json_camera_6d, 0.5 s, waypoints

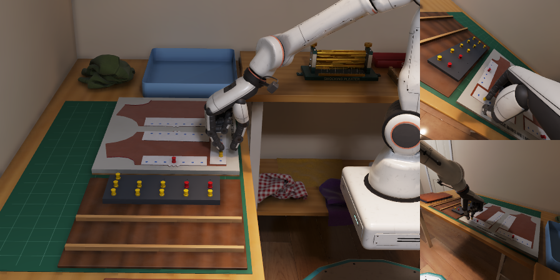R 46 12 1576, 4 89 46, -100 4 2, 4, tips 21 47 176, 23 83 177, 9 62 106, -14 57 94, -30 56 84. Base. Camera 785, 1 -89 -46
{"arm": {"position": [0.046, 0.012, 1.576], "rotation": [-0.001, 0.456, -0.890, -0.999, 0.036, 0.019], "gripper": 0.004, "thumb": [0.021, 0.047, 0.176], "index": [0.023, 0.083, 0.177], "middle": [0.009, 0.062, 0.106], "ring": [-0.014, 0.057, 0.094], "little": [-0.030, 0.056, 0.084]}, "base": [0.000, 0.000, 0.000]}

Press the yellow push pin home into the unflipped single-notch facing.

{"arm": {"position": [0.015, 0.003, 1.553], "rotation": [-0.001, 0.466, -0.885, -0.999, 0.039, 0.022], "gripper": 0.007, "thumb": [0.021, 0.047, 0.176], "index": [0.021, 0.088, 0.178], "middle": [0.009, 0.062, 0.106], "ring": [-0.014, 0.058, 0.094], "little": [-0.030, 0.056, 0.084]}, "base": [0.000, 0.000, 0.000]}
